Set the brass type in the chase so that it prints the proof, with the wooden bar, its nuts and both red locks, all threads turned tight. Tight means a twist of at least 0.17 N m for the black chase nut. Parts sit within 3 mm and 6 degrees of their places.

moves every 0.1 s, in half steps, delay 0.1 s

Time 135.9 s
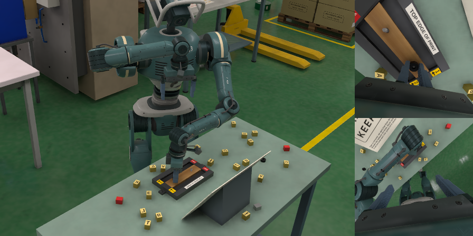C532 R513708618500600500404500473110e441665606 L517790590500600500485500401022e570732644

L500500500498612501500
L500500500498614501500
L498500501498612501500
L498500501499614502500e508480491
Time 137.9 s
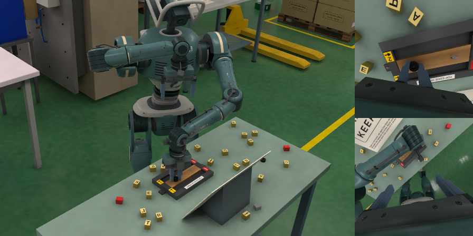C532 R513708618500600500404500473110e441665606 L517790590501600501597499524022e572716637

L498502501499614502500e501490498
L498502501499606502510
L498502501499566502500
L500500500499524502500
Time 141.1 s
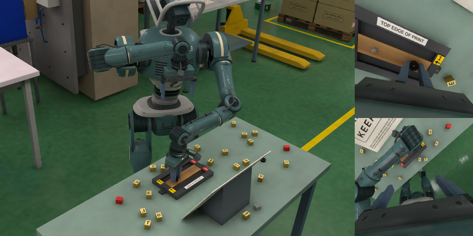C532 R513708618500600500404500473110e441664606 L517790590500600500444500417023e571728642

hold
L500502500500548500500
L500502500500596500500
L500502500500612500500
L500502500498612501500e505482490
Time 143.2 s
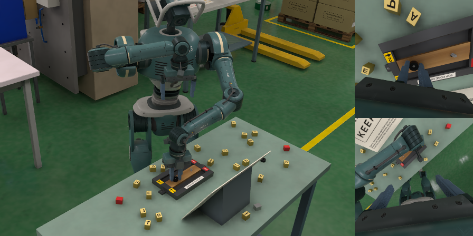C532 R513708618500600500404500473110e441665606 L517790590500600500598500519023e573716637

L498502501498614501500
L498502501501606502510
L498502501500566500509e499492498
hold
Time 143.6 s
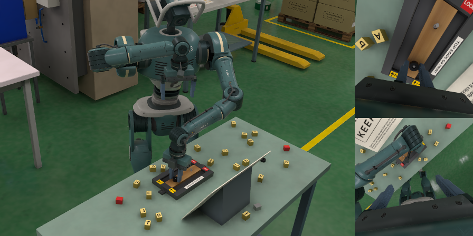C532 R513708618500600500404500473110e441665606 L517790590500600501583500444031e573715637

hold
L500498500501492502500
L500500500500454500500
L500500500502412499500
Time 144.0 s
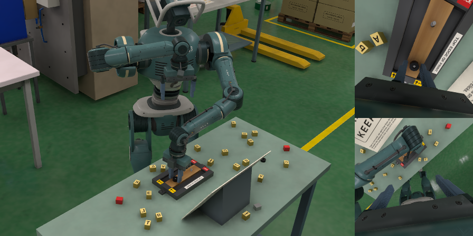C532 R513708618500600500404500473110e441665606 L517790590500600500584500446032e573714636

L500500500502392499500
L502500499500388500500e502504501
L502500499500388500500
L500500500502390499500
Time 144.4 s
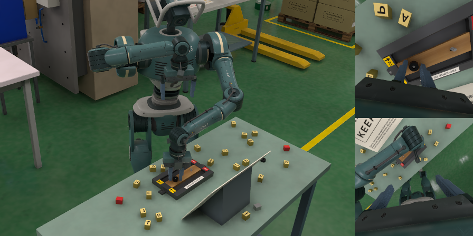C532 R513707618500600500404500473110e441665606 L517790590500600500597500524032e573716637

L498500501502390499500
L500500500501390498500e499506502
L500500500502388499500
L500500500500390500500
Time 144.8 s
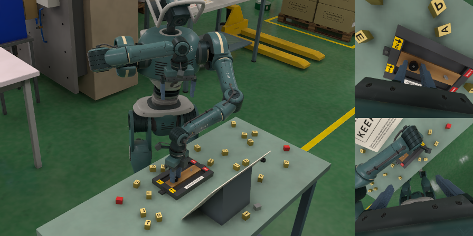C532 R513708618500600500404500473110e441665606 L517790590500600500547500588032e573718638

L500500500502390499500
L500500500502390499500e499506502
L500500500502390499500
L500500500502388499500
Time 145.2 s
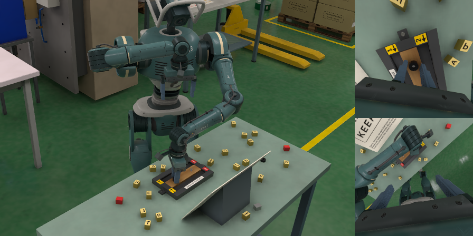C532 R513708618500600500404500473110e441665606 L517790590500600500465500594032e573720639

L500502500501388498500
L500500500499390498500e499510502
L500500500500390500500
L502500499502390499500
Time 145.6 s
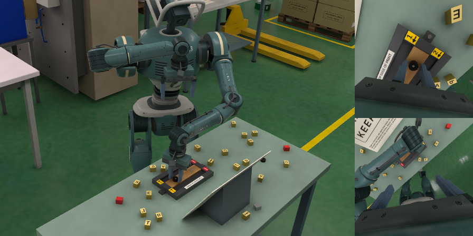C532 R513708618500600500404500473110e441665606 L517790590500600500407500536032e572723640

L500500500502388499500
L498500501500388500500e497510505
L500500500500390500500
L502500499500390500500
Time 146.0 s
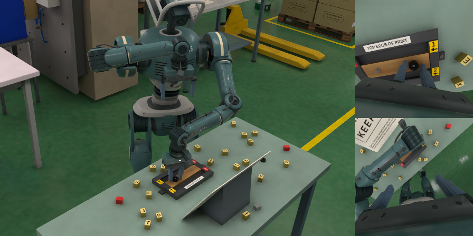C532 R513707618500600500404500473110e441665606 L517790590500600500411500454032e572726641

L500500500502390499500
L499500498502390499500
L500502500500390500500e495514506
L500500500500396500483
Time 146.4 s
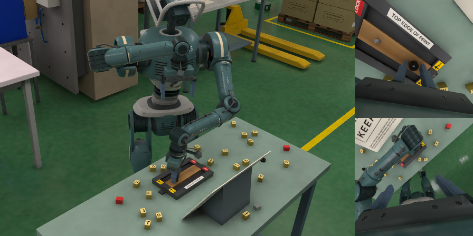C532 R513708618500600500404500473110e441665606 L517790590500600500475500403032e570730643

L500500500500436500500
L500500500500478500500
hold
hold
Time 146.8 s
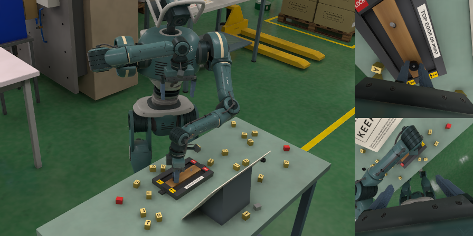C532 R513708618500600500404500473110e441665606 L517790590500600500515500401024e570732644

hold
L500500500500546500500
L500500500500594500500
L500500500498610501500e507480489
L500500500498610501500
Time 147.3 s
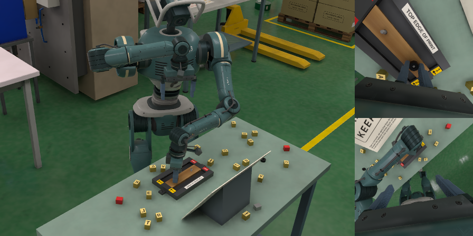C532 R513708618500600500404500473110e441665606 L517790590500600500480500402024e570730643

L500500500498610501500
L500500500498610501500
L500500500498610501500e508482491
L500500500499610502500
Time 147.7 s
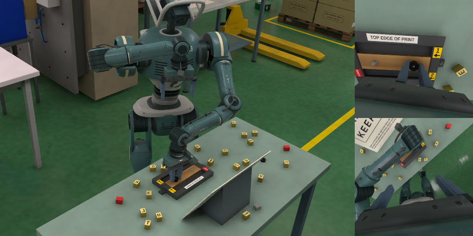C532 R513708618500600500404500473110e441664606 L517790590500600500414500449024e571727641

L500500500499610502500
L501500502498610501500
L501500502498610501500e502484491
L501500502500610500500
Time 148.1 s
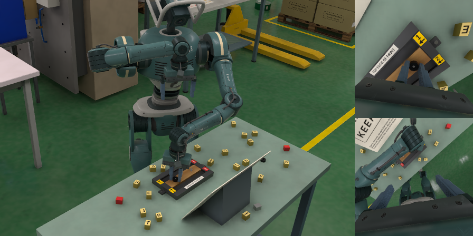C532 R513708618500600500404500473110e441665606 L517790590500600500405500531024e573724640

L501500502500610500500
L501500502500610500500
L501500502500610500500e500484494
L501500502498612501500
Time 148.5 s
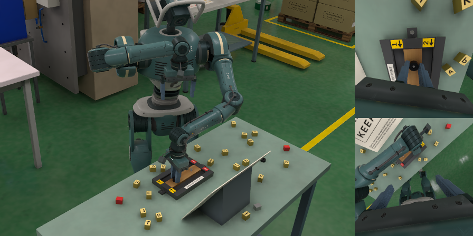C532 R513708618500600500404500473110e441665606 L517790590500600500459500591024e573721639

L501500502498610501500
L501500502498610501500
L500500500498610501500e501486496
L500500500498610501500
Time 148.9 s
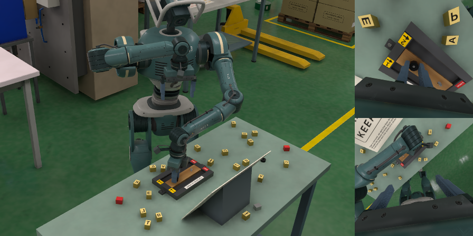C532 R513708618500600500404500473110e441665606 L517790590500600500541500591024e573718638

L500500500498610501500
L500500500498612501500
L500500500498612501500
L500500500499610502500e501488496
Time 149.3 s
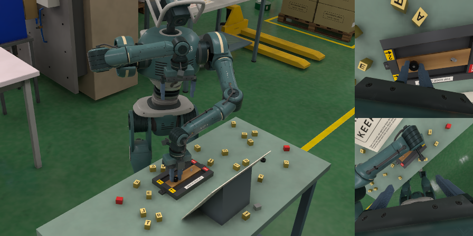C532 R513708618500600500404500473110e441665606 L517790590500600500595499530024e572716637

L498500501499610502500
L498500501499602502510
L498500501501564502508
hold
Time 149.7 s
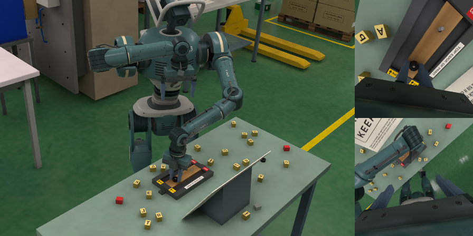C532 R513708618500600500404500473110e441665606 L517790590500600500588500452025e572714636

L500500500500504500500
L502500499498492501500
L502500499500452500500
L500500500502410499500e501502502
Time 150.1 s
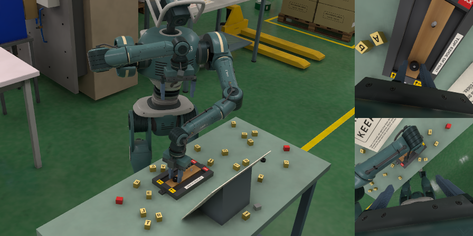C532 R513708618500600500404500473110e441665606 L517790590500600500583500445032e573715637

L500500500502392499500
L500500500500388500500
L500502500499388498500
L500500500502388499500e498504501
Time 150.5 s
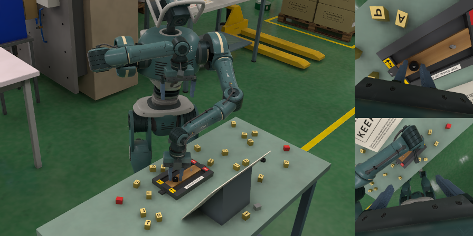C532 R513708618500600500404500473110e441665606 L517790590500600500598500517032e573716637

L500500500502386499500
L502500499501388498500
L500500500502388499500
L500500500500388500500e501508502
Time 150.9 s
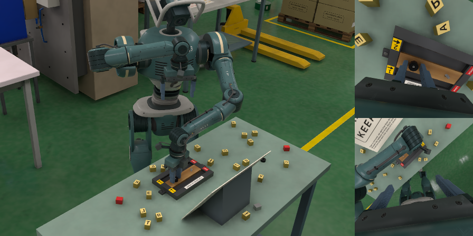C532 R513708618500600500404500473110e441665606 L517790590500600500551499586032e573718638

L500500500500388500500
L500500500502386499500
L500500500502388499500
L498500501502388499500e499508502
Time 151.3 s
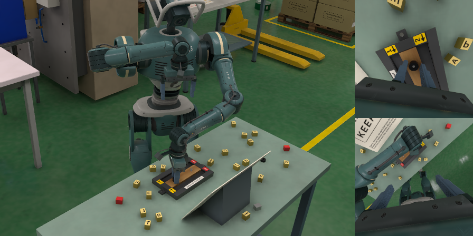C532 R513708618500600500404500473110e441665606 L517790590500600500468500595032e573720639

L500500500502388499500
L500500500502388499500
L500500500499388498500
L500500500499388498500
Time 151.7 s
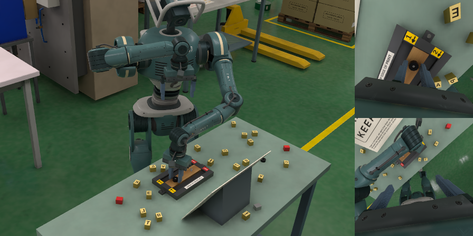C532 R513708618500600500404500473110e441665606 L517790590500600500408499538032e573723640

L500500500502388499500e497510505
L500502500502388499500
L499500498500386500500
L500500500500396500483
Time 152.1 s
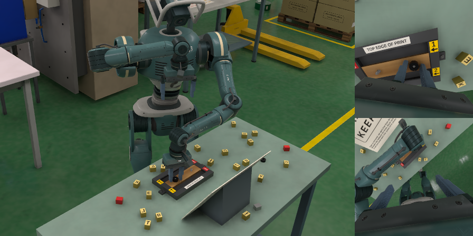C532 R513708618500600500404500473110e441665606 L517790590500600500411500455032e572726641

L502500499500436500500
L500500500500478500500
hold
hold
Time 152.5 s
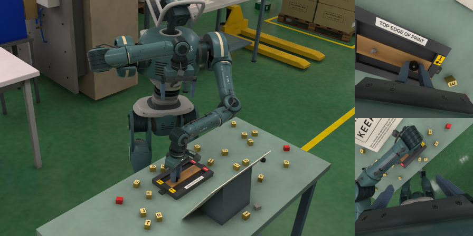C532 R513708618500600500404500473110e441665606 L517790590500600500443500418024e571729642

hold
L500500500500548500500e505486494
L500500500500596500500
L500500500498612501500
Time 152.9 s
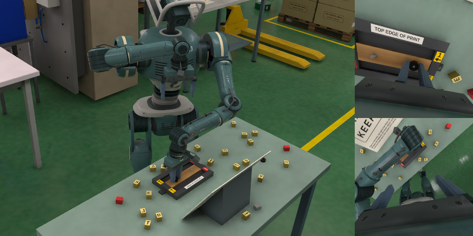C532 R513708618500600500404500473110e441665606 L517790590500600500425500434024e571728642

L500500500498612501500
L500500500498612501500e504482493
L500500500499612502500
L500500500499612502500
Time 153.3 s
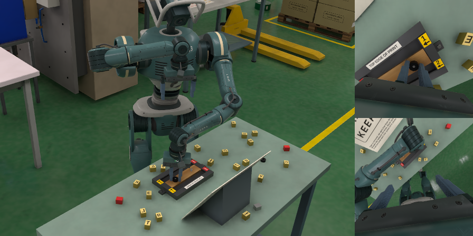C532 R513708618500600500404500473110e441665606 L517790590500600500401500514024e572724640

L500500500500610500500
L500500500500612500500e503484495
L500500500498612501500
L500500500498612501500
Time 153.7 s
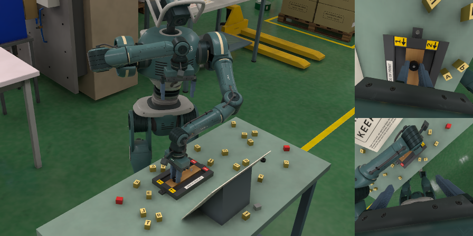C532 R513708618500600500404500473110e441665606 L517790590500600500445500584024e572721639

L500500500498610501500
L500500500498594501500e503486495
L500500500498578501500
L500500500500572500500
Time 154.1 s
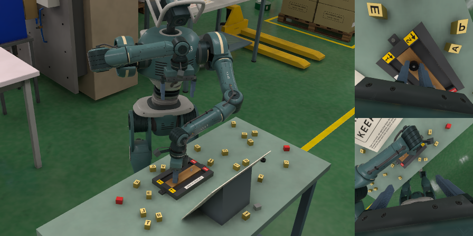C532 R513708618500600500404500473110e441665606 L517791590500600500518500598024e573719638

L500500500498568501500
L500500500498566501500
L500500500498564501500
L500500500500540500500
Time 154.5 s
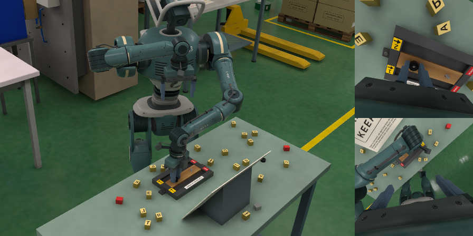C532 R513708618500600500404500473110e441665606 L517791590500600500564500577024e573718638

L498500501500514500500
hold
hold
L500500500500520500500
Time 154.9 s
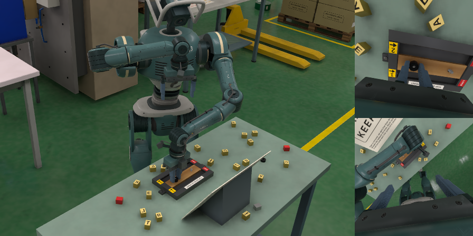C532 R513708618500600500404500473110e441665606 L517791590500600500573500569024e572718637

L500500500500538500500e501490498
L500500500498546501500
L500500500498542501500
L500500500501526502490
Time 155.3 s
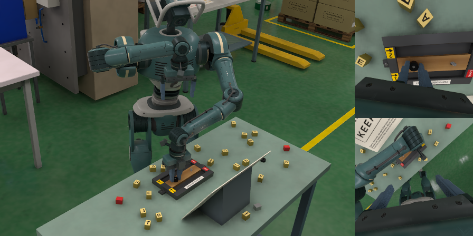C532 R513708618500600500404500473110e441665606 L517791590500600500589500546023e573716637

hold
hold
hold
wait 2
L500500500500520500500
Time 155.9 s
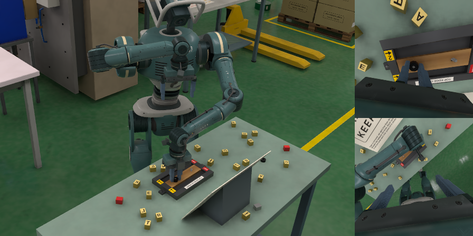C532 R513708618500600500404500473110e441665606 L517791590500600500592500540022e573716637

L500500500500540500500
L500500500498548501500
L500500500498546501500
L500500500500530500500
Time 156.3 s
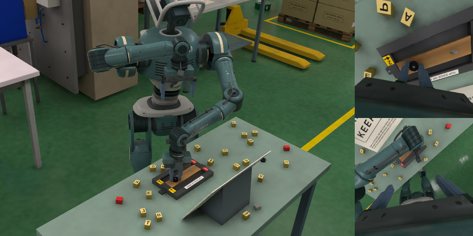C532 R513708618500600500404500473110e441665606 L517791590500600500599500515023e573716637

L500500500500514500500
hold
hold
L500500500500502500510
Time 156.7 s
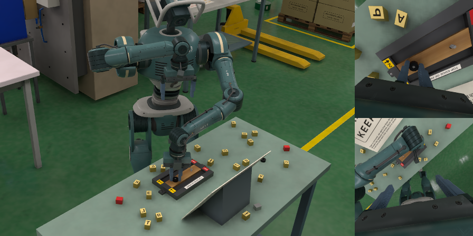C532 R513708618500600500404500473110e441665606 L517791590500600500600500506024e573716637

hold
hold
hold
L500496500
L500480500
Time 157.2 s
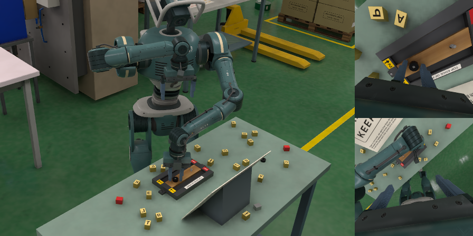C532 R513708618500600500404500473110e441665606 L517791590500600500600500505034e573716637

L500464500
L500458500e508470493
L500462500e507472494
L500478500e503486497
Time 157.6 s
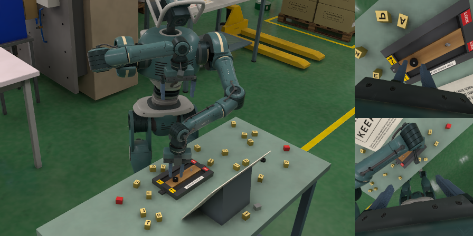C532 R513708618500600500404500473110e441665606 L517784590500600500600500505034e574712636

Le502500501
hold
L500500500
hold
